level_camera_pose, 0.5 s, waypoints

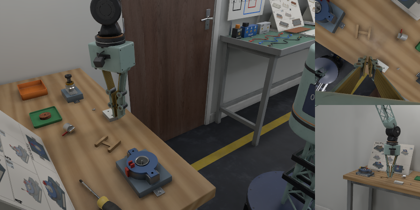R -147 424 727, 0 100 0, -87 0 49, 7. Base. Camera 487, -1 49 87, 100 2 0
R463606432500600500413500549007 B500500500

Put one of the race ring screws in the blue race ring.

R468599420523594475410531532000
